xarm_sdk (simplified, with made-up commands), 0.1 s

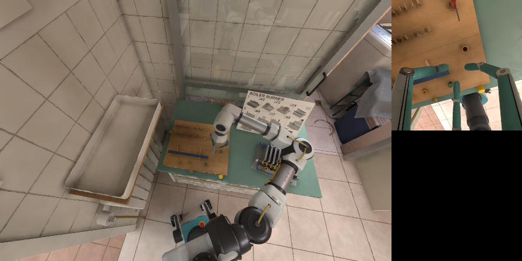R 461 -289 127, -2 0 -100, -98 -19 1, 40, tips 0 -26 200, 23 13 200, -23 13 199. Base. Camera 160 -35 990, 47 -18 -86, -36 -93 0
arm.set_servo_cartesian([461.3, -288.6, 126.6, 179.2, 0.4, -78.9])
arm.set_gripper_position(193)
arm.move_thumb(0.0, -26.1, 199.6)
arm.move_index(22.8, 12.9, 199.5)
arm.move_middle(-23.0, 13.0, 199.4)
base.move(0.0, 0.0, 0.0)

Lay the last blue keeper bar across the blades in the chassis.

arm.set_servo_cartesian([483.6, -225.0, 126.9, 179.6, 0.3, -97.1])
arm.move_thumb(0.0, -26.3, 199.9)
arm.move_index(23.0, 13.2, 199.9)
arm.move_middle(-23.6, 13.2, 199.7)
base.move(0.1, -0.2, 0.0)
